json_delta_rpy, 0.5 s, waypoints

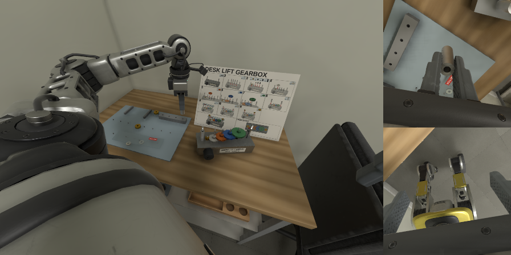R 300 -100 324, 0 0 -100, 0 -100 0, 110. L 389 406 173, 0 0 -100, -67 -74 0, 16. Base. Head 45 43. Camera 99 59 468, 52 52 -68, 71 -71 0

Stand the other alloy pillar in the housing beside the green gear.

{"right": {"position": {"x": 0.0, "y": -0.1, "z": 0.0}}, "left": {"position": {"x": 100.2, "y": -166.2, "z": 20.7}, "rotation": {"roll": 0.0, "pitch": 0.0, "yaw": 0.5}, "grip": 0.00}, "head": {"pan": -0.1, "tilt": 0.0}}
